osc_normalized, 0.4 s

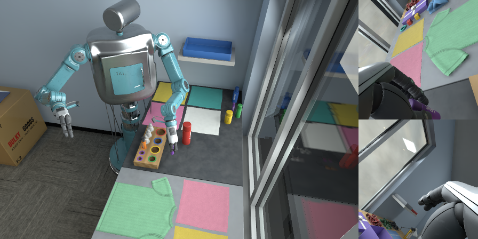R 558 -350 383, 74 6 -67, 66 6 74, 96, tips 15 -12 123, 21 106 124, 4 106 125. L 572 122 115, 0 0 -100, -100 4 0, 9, tips 15 -34 124, 22 -57 126, 4 -60 125. Base. Camera 1444 -196 1193, -68 28 -68, 36 93 2

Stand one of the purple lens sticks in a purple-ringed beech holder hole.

[0.000, 0.000, 0.000, 0.000, 0.000, 0.000, -1.00, 0.000, 0.000, 0.000, 0.000, 0.000, 0.000, 0.000, 0.000, 0.000, -0.191, -0.430, 0.000, -0.003, -0.003, 0.169, 1.00, 0.000, 0.000, 0.000, 0.000, 0.000, 0.000, 0.000, 0.000, 0.000, 0.000, 0.000, 0.000]
